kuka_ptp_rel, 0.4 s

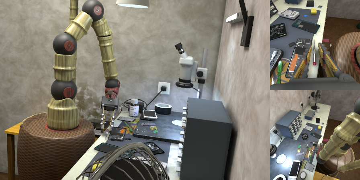R joints -51 0 28 137 -46 59 -16, 264 22 34, 19 -73 -65, -96 -29 4, 27. Torso joints 25. Camera 698 -1161 519, -24 95 -22, 96 26 8

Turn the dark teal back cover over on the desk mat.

PTP_REL {A1 0.18, A2 -1.16, A3 -1.13, A4 0.61, A5 0.58, A6 1.15, A7 -1.47}
